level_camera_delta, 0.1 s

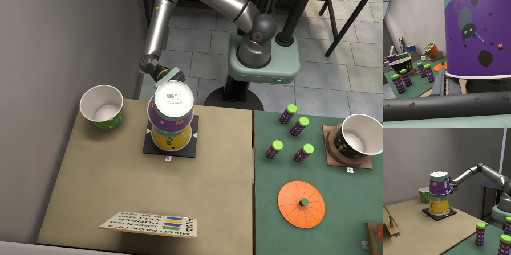R -3 831 524, 67 -7 -74, -72 14 -67, 4. Base. Camera 1011, 1 90 44, 100 -2 0

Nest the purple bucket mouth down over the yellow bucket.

R500504499500500500500
